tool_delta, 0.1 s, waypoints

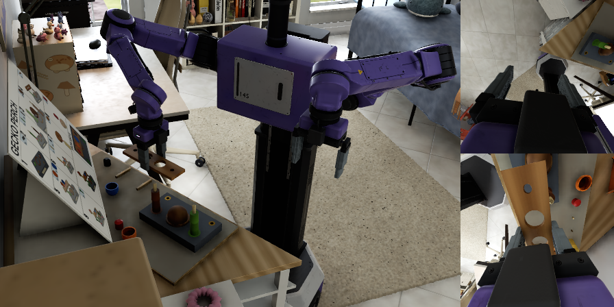R -196 823 1166, -1 100 1, -61 1 -79, 55. L 221 640 912, 1 100 2, -86 0 52, 94. Base. Camera 1006, 2 56 83, 100 -3 0

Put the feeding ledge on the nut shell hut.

R600530511499501500491 L500500500 B499500500
